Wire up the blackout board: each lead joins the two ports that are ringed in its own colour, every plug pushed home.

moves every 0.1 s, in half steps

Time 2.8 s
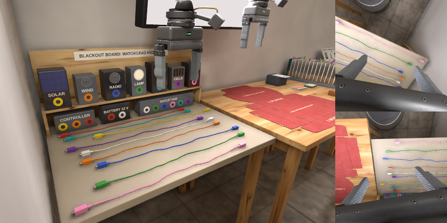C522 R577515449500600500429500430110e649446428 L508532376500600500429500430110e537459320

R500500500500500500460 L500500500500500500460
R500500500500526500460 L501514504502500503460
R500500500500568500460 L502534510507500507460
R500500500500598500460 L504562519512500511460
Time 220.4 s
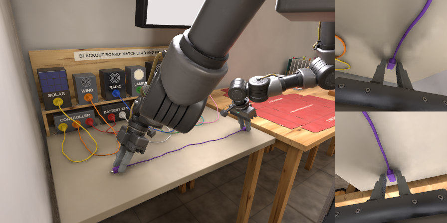C522 R593607465536591520450501587025e644533434 L462607387459585467563500422025e504529337

L500504500
hold
R500500500500500500475 L500500500500500500475
hold
hold
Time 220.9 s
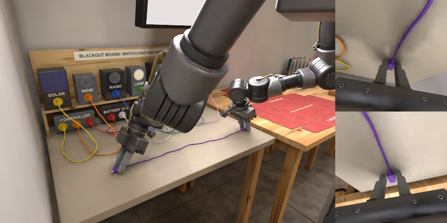C522 R592607465536591520450501586025e644533434 L462607387459585467563500422018e504529338

hold
hold
hold
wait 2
R500494500 L503484501
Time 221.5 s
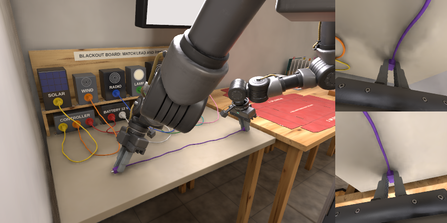C522 R592607465536591520450501586014e644533434 L462607387459585467563500422014e504529338

R497486499 L504466505500502500500
R497474499 L512448515502510499500
R499466496 L520438525504520500500
R513462489 L530432536504528500500
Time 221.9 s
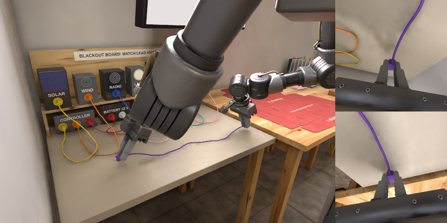C522 R592603465536591520450500586014e645533435 L464598390457586472557502418014e501529333

R528460479 L537430542504534500500
R542462474 L538428544504536500500
R544462475 L538428546507536502500
R544462475 L536428544507536502500
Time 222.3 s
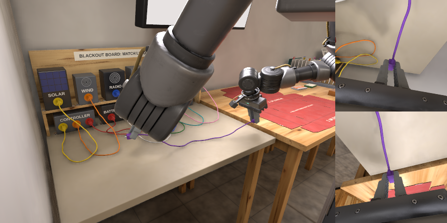C522 R600594460535591520450500586014e654528435 L473581400450586489532506405014e496528330

R538466477 L536430544506536500500
R526478484 L536428546506538500500
R511492494500500500500 L539428547506538500500
L538430546505536502500
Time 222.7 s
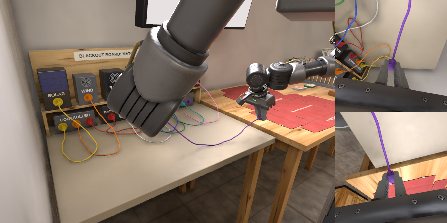C522 R605590457536591520450500586014e660524435 L480568408449586504508510401014e493526330

R498500501 L538430546505536502500
L537434542506534500500
L533442537506530500500
L521466522
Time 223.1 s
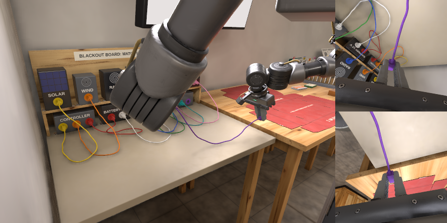C522 R605590457536591520450500586014e660524435 L488553418452585521483515403014e494525333

L507486508500506500500
hold
hold
hold
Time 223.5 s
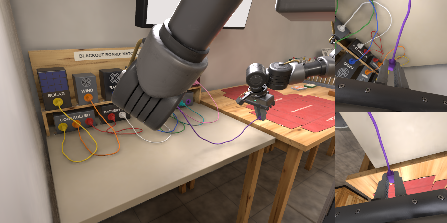C522 R605590457536591520450500586014e660524435 L488553418452585521482514403014e494525334

hold
L500500500 B501500497
B505500488
B511500474
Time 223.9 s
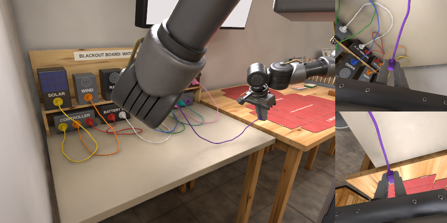C522 R605590457536591520451500587014e660524435 L489553419452585522481514403014e493525336

R500500500 L499502503 B517499459
B523499447
L500502504 B527499439
B530498432
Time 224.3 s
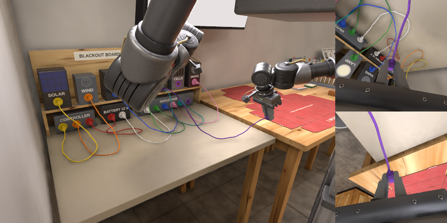C522 R615590459539591514466500594014e665524429 L494553442457585529465514407014e485525355

L501500502 B531498425
R502500499 B533498423
B533498424
B532498425
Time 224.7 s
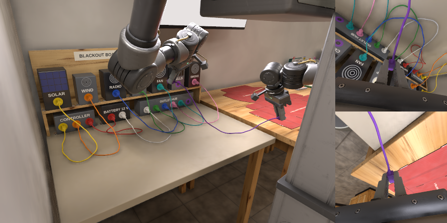C522 R628590458541591505488500599014e670524418 L506553469464585538445514418014e478525386

B529498431
B525498441
B521499451
B516499464
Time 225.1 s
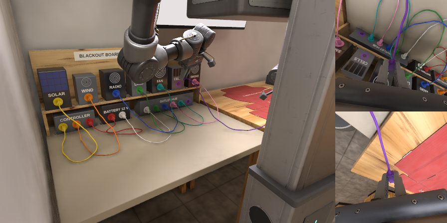C522 R637590456541591498505500600014e672524409 L519553487471585544432514428014e478525411

L498498496 B510499476
B504499489
R497498500
R498498499
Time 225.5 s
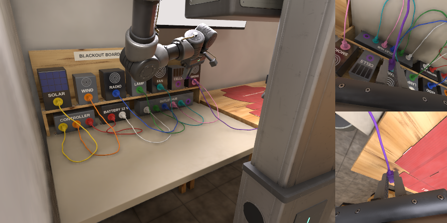C522 R639590456541591496508500600014e672524407 L521553490472585544430514430014e478525417

hold
hold
L499500502
hold
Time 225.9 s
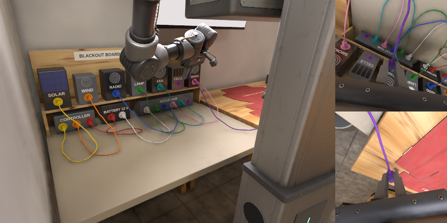C522 R639590456541591496508500600014e672524407 L521553490472585545430514430014e478525417

hold
hold
B500500500
R498500506500496500500 L494506498
